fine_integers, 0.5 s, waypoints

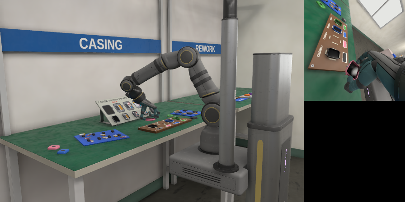R 399 35 67, 0 1 -100, -58 -81 0, 27, tips 13 12 91, 13 67 91, 5 37 58. Base. Camera -432 1001 364, 64 -76 -15, -77 -64 -2
39875,3504,6677,-29872,9570,54,2663,1288,1237,9082,1308,6659,9114,540,3661,5756,0,0,0

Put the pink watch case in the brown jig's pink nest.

43356,-8967,3405,-23507,20805,-38,2319,1303,1444,9062,1295,6397,9094,538,3661,5746,-7,6,4
